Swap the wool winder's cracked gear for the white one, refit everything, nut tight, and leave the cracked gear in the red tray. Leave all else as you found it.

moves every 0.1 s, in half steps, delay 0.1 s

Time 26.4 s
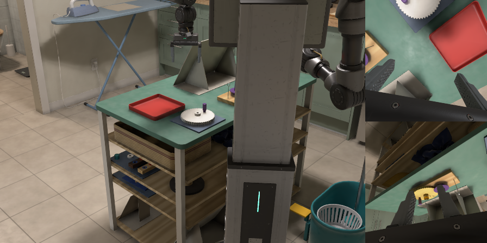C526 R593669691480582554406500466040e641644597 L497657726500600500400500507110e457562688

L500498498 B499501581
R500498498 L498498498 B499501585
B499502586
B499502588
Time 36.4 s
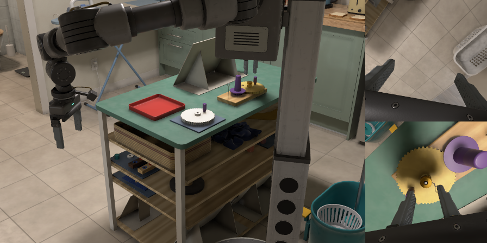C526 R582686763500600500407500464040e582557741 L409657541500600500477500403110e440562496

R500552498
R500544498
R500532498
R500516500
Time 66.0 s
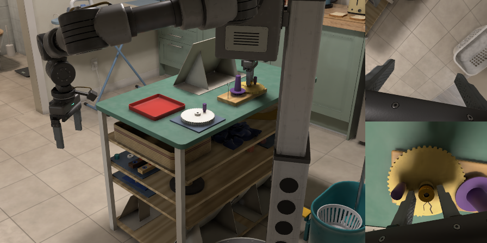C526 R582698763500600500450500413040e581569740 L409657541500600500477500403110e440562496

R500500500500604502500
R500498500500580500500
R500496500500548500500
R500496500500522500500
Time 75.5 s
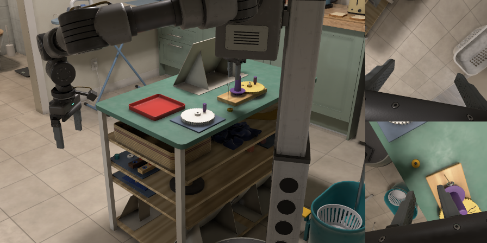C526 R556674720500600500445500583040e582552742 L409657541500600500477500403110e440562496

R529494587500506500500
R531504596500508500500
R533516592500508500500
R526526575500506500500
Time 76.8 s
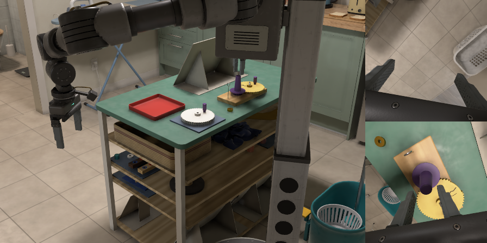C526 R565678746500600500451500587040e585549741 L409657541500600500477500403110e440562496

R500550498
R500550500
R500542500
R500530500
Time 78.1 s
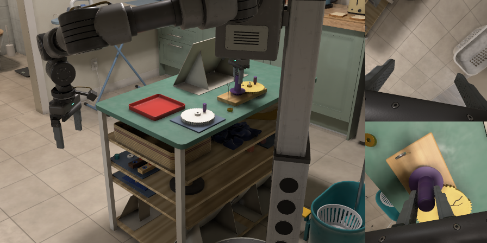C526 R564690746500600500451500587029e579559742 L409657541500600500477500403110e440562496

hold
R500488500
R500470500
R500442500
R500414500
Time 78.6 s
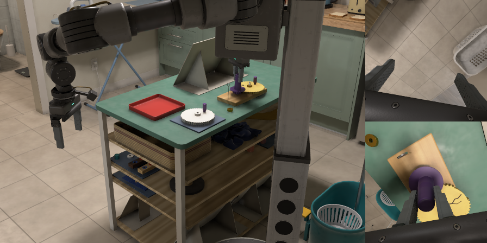C526 R565687746500600500451500587028e580558742 L409657541500600500477500403110e440562496

R496404498
R490416495
R473436491
R455452487
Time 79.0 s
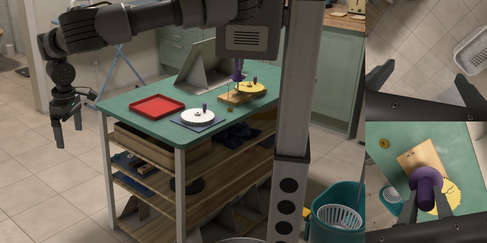C526 R563671745500600500451500587028e587545740 L410657541500600500477500403110e440562496

R433464482
R414476475
R406488471
R406496471
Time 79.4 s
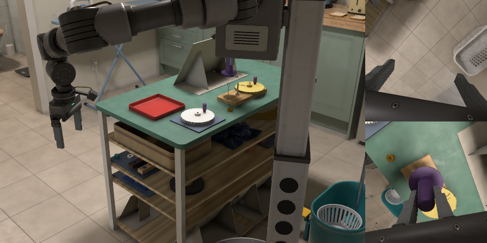C526 R550664741500600500451500587028e587543740 L410657541500600500477500403110e440562496

R416508473
R425516476
R435528480
R443538483
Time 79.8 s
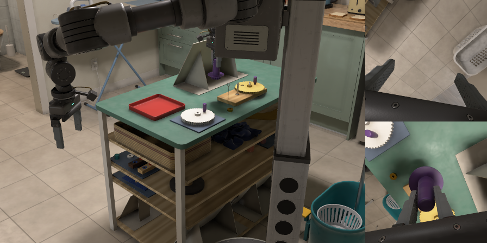C526 R535666737500600500451500587028e580552742 L409657541500600500477500403110e440562496

R453550485
R461564488
R471576492
R480588493502500500500
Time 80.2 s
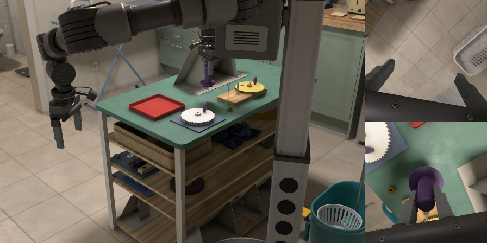C526 R526676734500600500451500587028e571562743 L409657541500600500477500403110e440562496

R490590497
R494582498
R500564500
R500544498
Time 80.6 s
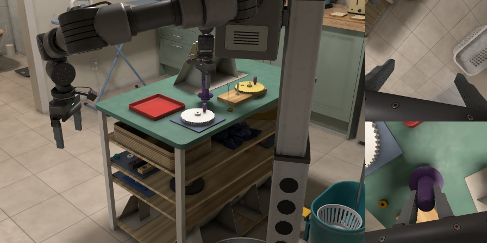C526 R524693734500600500451500587028e564574741 L409657541500600500477500403110e440562496

R502524500
R500510498
hold
hold
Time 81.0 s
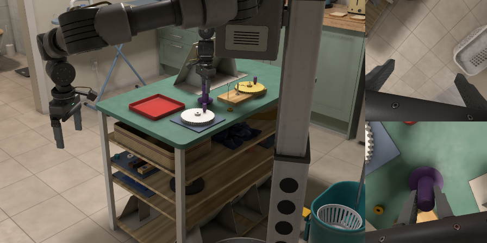C526 R524697733500600500451499587028e562579739 L409657541500600500477500403110e440562496

R500502500500500500512
hold
hold
hold
hold
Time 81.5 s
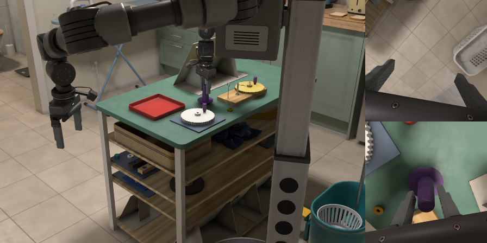C526 R524698733500600500451499587040e562579739 L409657541500600500477500403110e440562496

hold
R500482500
R500454500
R502432502
R506428502
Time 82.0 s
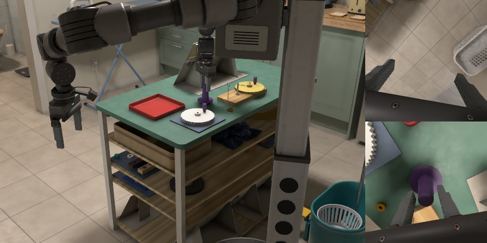C526 R524692733500600501451499587040e563577740 L409657541500600500477500403110e440562496

R521440509
R541456520
R566472534
R589482545
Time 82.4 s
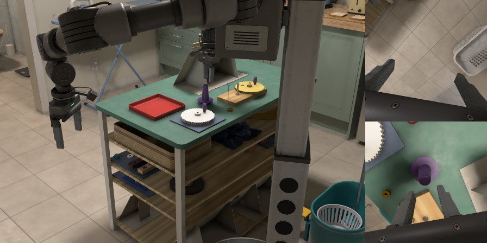C526 R529682736500600501451499587040e569567742 L409657541500600500477500403110e440562496

R603488552
R611490556
R613494558
R615498558
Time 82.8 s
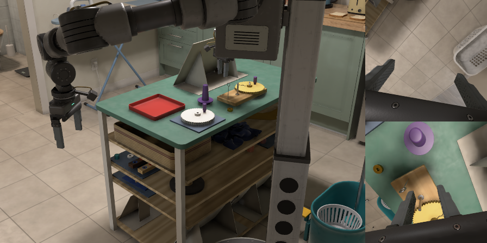C526 R548680746500600501451499587040e578557742 L410657541500600500477500403110e440562496

R613506556
R611512556
R601518552
R585522543
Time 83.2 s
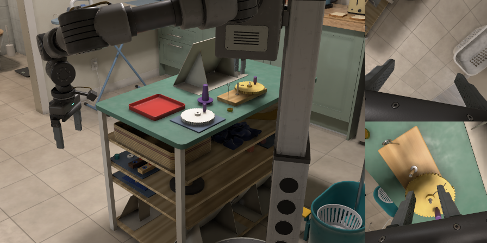C526 R569681756500600500451500587040e582551742 L409657541500600500477500403110e440562496

R564532530
R545540521
R527538513
R512522505
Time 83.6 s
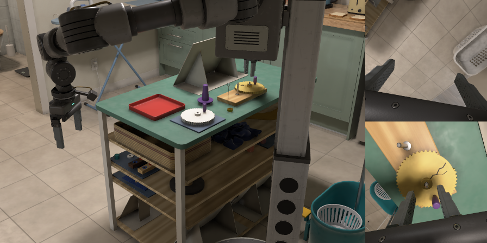C526 R581687762500600500451500587040e582556741 L409657541500600500477500403110e440562496

hold
hold
hold
R500520500
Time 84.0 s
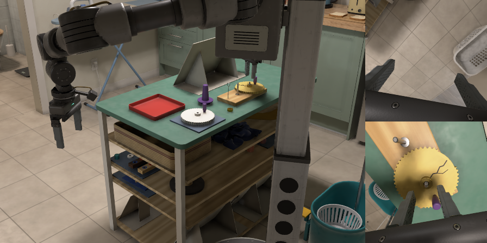C526 R582689763500600500451500587040e582559741 L409657541500600500477500403110e440562496

R500540500
R500556500
R500554502e480556495
R500544500e484546495
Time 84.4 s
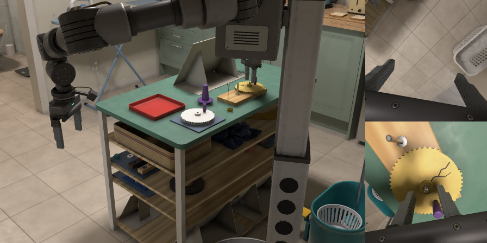C526 R582696763500600500451500587040e580565741 L409657541500600500477500403110e440562496

R498532500500500500500
R502516500
hold
hold
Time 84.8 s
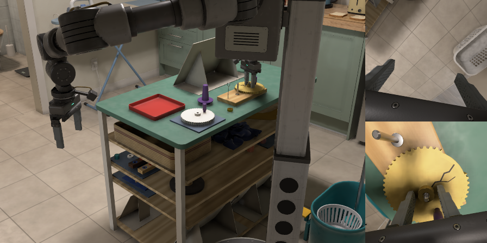C526 R582702763500600500451500587040e578573740 L409657541500600500477500403110e440562496

hold
R500498500500500500460
hold
hold
hold
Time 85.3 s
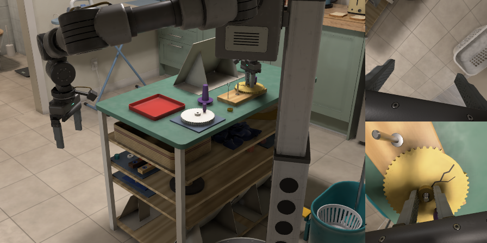C526 R582702763500600500451500587027e578573740 L409657541500600500477500403110e440563496

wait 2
R500490500
R500472500
R500448500
R498428498
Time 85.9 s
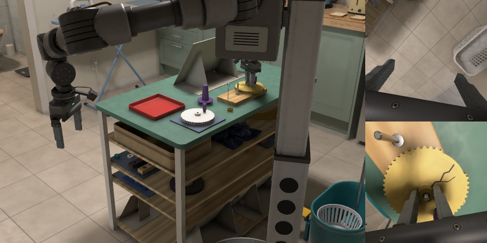C526 R582700763500600500451500587027e578571740 L409657542500600500477500403110e440563496

R492422494
R481428491
R465444486
R449454483
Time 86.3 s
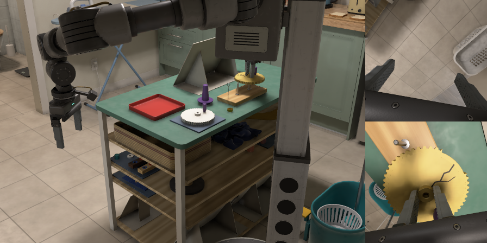C526 R580687762500600500451500587027e582557741 L410657541500600500477500403110e440563496

R435464476
R422470470
R408478463
R398482462
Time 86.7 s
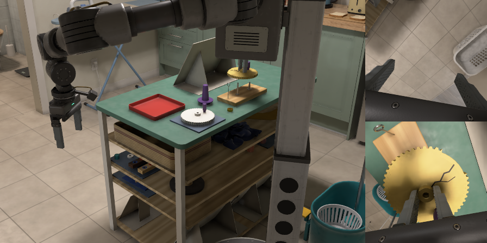C526 R569680758500600500451500587027e583551741 L409657542500600500477500403110e440563496

R392490460
R385494458
R385498456
R385498456
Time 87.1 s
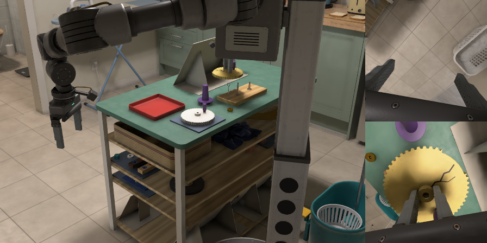C526 R549678751500600500451500587027e580554742 L409657541500600500477500403110e440563496

R385500454
R381500455
R383500455e426552498
R383498457
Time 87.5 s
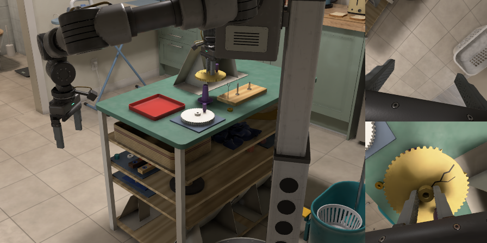C526 R527678742500600500451500587027e571564742 L409657541500600500477500403110e440563496

R383498457
R383498457
R387500456
R389500458
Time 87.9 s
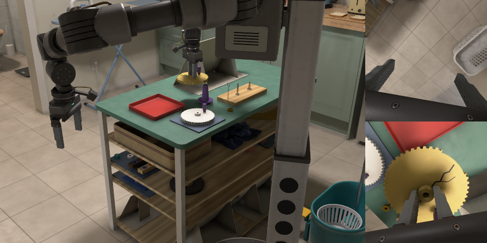C526 R505678734500600500451500587027e555573741 L409657541500600500477500403110e440562496

R396506460
R404510463
R414516467
R424522470
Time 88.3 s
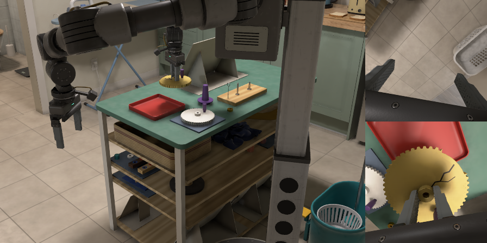C526 R485679727500600500451500587027e538581736 L409657541500600500477500403110e440562496

R432530474
R441536477
R449544481
R457554482
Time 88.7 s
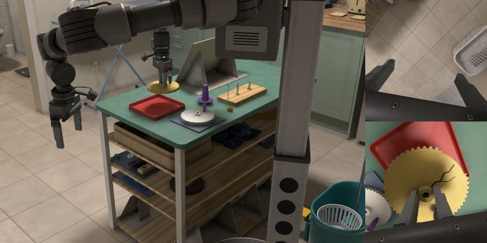C526 R472685722500600500451500587027e525586729 L409657541500600500477500403110e440562496

R469562488
R481566491
R492552496
R498528498
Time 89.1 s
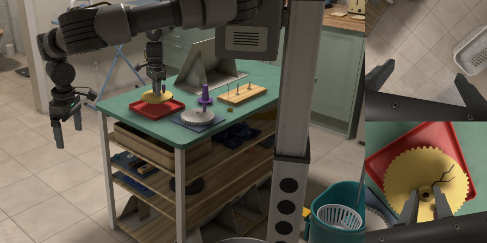C526 R465696719500600500451500587027e516593721 L409657541500600500477500403110e440562496

hold
hold
hold
R500522500
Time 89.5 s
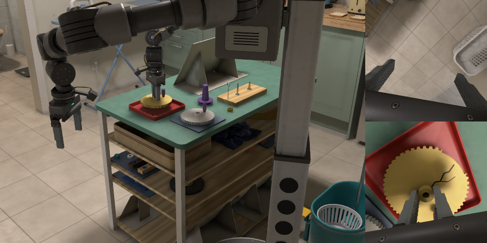C526 R465700719500600500451500587027e515595719 L409657541500600500477500403110e440562496

R500542498
R502548498
R500532500
R502516500
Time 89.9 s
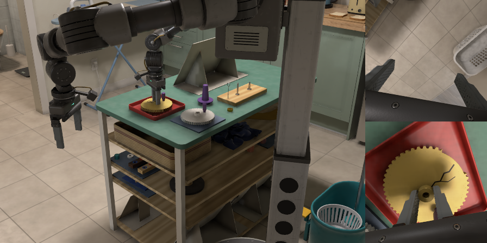C526 R465706719500600500451500587027e513599715 L409657541500600500477500403110e440562496

hold
R502502500
hold
hold
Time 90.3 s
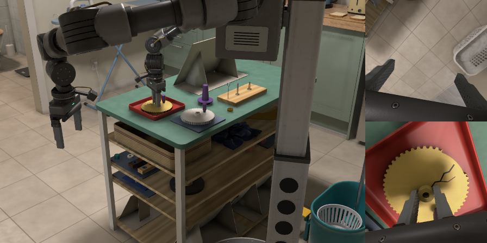C526 R465708719500600500451500587027e512600713 L409657541500600500477500403110e440562496

R500504500500500500513
hold
hold
hold
R500484500
